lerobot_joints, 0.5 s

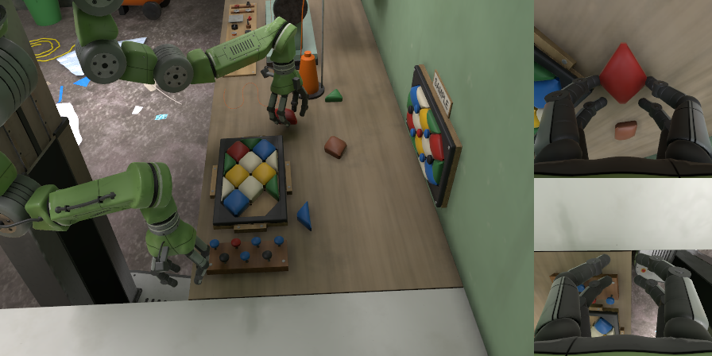R joints 0 -47 49 110 129 135 -60, 320 -195 870, 10 0 -100, -98 -16 -10, 34, tips 18 -25 146, 18 25 147, -18 25 147, -18 -25 147. L joints 34 -12 62 47 145 118 -17, 452 426 832, 8 -6 -100, 56 83 0, 61, tips 18 38 147, 18 -39 147, -18 -32 146, -18 33 146. Torso joints 734. Base. Camera 643 -774 1704, -17 72 -68, 98 17 -6
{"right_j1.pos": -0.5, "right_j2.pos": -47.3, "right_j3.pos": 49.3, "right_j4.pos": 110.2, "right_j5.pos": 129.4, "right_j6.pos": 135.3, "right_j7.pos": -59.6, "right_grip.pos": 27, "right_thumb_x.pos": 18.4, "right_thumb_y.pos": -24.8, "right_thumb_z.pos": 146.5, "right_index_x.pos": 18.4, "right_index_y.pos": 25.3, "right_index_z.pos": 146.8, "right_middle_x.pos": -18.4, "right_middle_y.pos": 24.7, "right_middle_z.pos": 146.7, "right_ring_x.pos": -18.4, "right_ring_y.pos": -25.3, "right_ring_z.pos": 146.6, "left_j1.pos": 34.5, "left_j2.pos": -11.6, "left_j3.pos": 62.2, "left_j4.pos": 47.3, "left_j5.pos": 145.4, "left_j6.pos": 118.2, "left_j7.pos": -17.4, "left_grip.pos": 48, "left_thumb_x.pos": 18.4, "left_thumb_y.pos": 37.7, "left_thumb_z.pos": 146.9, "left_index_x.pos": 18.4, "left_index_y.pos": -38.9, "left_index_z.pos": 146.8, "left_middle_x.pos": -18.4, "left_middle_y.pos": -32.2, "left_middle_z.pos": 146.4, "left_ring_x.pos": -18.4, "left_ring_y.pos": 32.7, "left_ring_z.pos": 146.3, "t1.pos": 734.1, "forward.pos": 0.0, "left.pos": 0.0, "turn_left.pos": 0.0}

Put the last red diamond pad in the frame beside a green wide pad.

{"right_j1.pos": -0.5, "right_j2.pos": -47.3, "right_j3.pos": 49.3, "right_j4.pos": 110.2, "right_j5.pos": 129.4, "right_j6.pos": 135.3, "right_j7.pos": -59.6, "right_grip.pos": 27, "right_thumb_x.pos": 18.4, "right_thumb_y.pos": -24.9, "right_thumb_z.pos": 146.4, "right_index_x.pos": 18.4, "right_index_y.pos": 24.9, "right_index_z.pos": 146.8, "right_middle_x.pos": -18.4, "right_middle_y.pos": 24.1, "right_middle_z.pos": 145.9, "right_ring_x.pos": -18.4, "right_ring_y.pos": -25.4, "right_ring_z.pos": 146.5, "left_j1.pos": 17.5, "left_j2.pos": -20.1, "left_j3.pos": 72.9, "left_j4.pos": 47.7, "left_j5.pos": 132.9, "left_j6.pos": 134.4, "left_j7.pos": -20.9, "left_grip.pos": 36, "left_thumb_x.pos": 18.4, "left_thumb_y.pos": 35.9, "left_thumb_z.pos": 147.0, "left_index_x.pos": 18.4, "left_index_y.pos": -34.3, "left_index_z.pos": 146.5, "left_middle_x.pos": -18.4, "left_middle_y.pos": -34.4, "left_middle_z.pos": 146.3, "left_ring_x.pos": -18.4, "left_ring_y.pos": 34.8, "left_ring_z.pos": 146.6, "t1.pos": 734.1, "forward.pos": -0.1, "left.pos": 0.0, "turn_left.pos": 0.0}
